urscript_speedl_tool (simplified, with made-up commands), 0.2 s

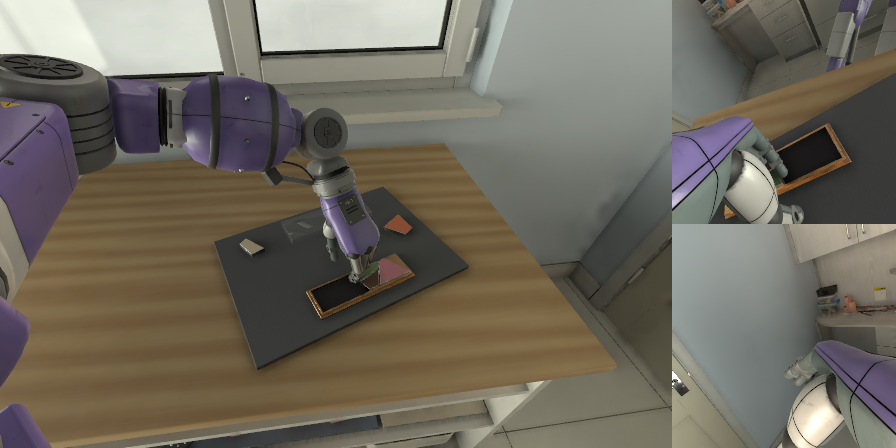R 472 17 -123, 67 60 43, 54 0 -84, 96, tips 15 -12 123, 21 106 124, 4 106 125, -13 107 122. L 15 420 359, -6 99 13, -60 -14 79, 20, tips 15 -22 124, 15 -72 125, 6 -43 74, -10 -40 66. Base. Head 35 42. Camera 453, 0 67 74, 100 0 0

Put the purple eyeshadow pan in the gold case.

right: speedl(in_tool([0.000, 0.000, 0.000, 0.00, 0.00, 0.00]), a=5)
right: rq_move(0)
right: set_thumb([0.000, 0.000, 0.000])
right: set_index([0.000, 0.000, 0.000])
right: set_middle([0.000, 0.000, 0.000])
right: set_ring([0.000, 0.000, 0.000])
left: speedl(in_tool([0.015, 0.013, -0.044, 0.16, 0.02, -0.02]), a=5)
left: rq_move(184)
left: set_thumb([0.000, 0.023, 0.000])
left: set_index([0.001, -0.022, 0.000])
left: set_middle([0.000, 0.000, 0.000])
left: set_ring([0.000, 0.000, 0.000])
set_base([0.000, 0.000, 0.00])
set_head([0.00, 0.00])
